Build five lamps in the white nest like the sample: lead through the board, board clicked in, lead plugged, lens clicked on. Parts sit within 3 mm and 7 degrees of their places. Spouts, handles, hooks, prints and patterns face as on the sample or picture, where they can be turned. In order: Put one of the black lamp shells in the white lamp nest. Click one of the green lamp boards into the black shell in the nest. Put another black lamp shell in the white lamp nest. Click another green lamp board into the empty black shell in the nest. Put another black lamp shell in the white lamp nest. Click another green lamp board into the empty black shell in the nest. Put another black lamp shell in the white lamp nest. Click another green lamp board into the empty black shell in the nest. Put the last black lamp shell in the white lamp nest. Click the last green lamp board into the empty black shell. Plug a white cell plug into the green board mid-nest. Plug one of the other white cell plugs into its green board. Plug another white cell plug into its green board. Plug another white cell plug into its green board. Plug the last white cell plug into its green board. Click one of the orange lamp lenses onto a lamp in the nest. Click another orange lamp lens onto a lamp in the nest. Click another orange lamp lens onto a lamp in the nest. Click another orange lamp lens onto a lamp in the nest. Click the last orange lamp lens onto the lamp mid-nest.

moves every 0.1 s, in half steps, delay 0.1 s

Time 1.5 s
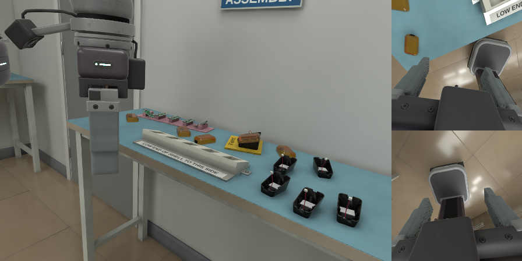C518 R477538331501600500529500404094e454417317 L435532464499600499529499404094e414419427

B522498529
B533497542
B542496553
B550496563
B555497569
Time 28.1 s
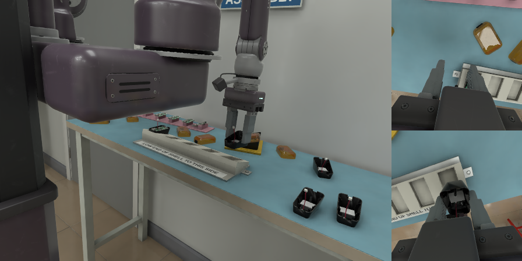C518 R534557415498600494571498430042e528433400 L476556486500600499581499442043e457436458

R423504578497494506500 L483504589502494500500
R423506580497492508500 L482504591502492500500
R423506578497492508500 L485504589502492500500
R423504578499494506500 L485504589502494500500
R423504578499494506500 L485504583502494500500
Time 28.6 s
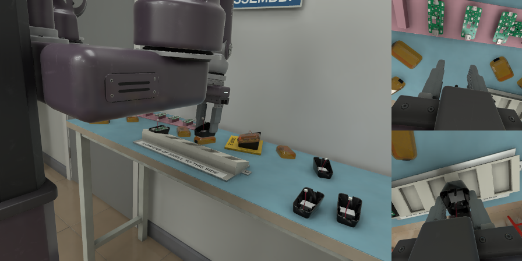C518 R513558436494599490575498434042e512437412 L471557510500600499585500447043e453444469

R428504575497494506500 L486502575502494500500
R439504564497494506500 L490502561
R450504551500496504500 L491502545502496500500
R466502535500496504500 L495500530
R478500520 L498498520
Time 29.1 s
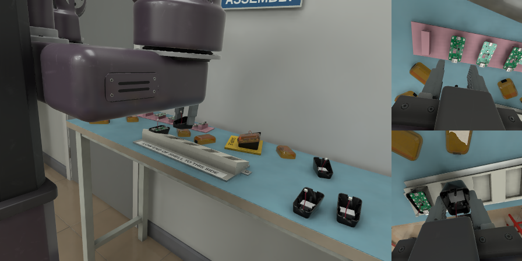C518 R497559453491599488579499438042e501445420 L468558527500600500587500451043e449454478

R489500509
L500498500
hold
hold
hold
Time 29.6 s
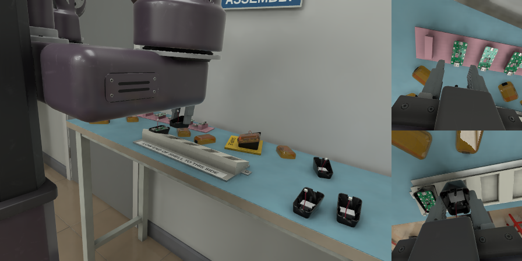C518 R495560455490599488579500439042e499446421 L468559529500600500587500451043e449456479

hold
R501498494
R503500492
hold
R500498496
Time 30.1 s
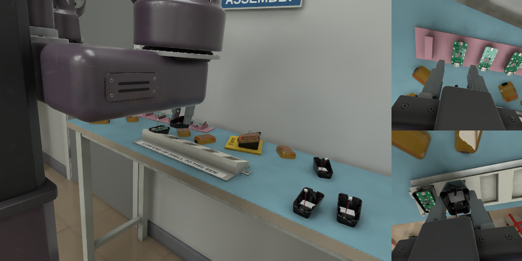C518 R495560454490599488579500439042e499446421 L468559529500600500587500451043e449456479

hold
hold
hold
R495512489504500498500
R490524483509500495500 L502500496
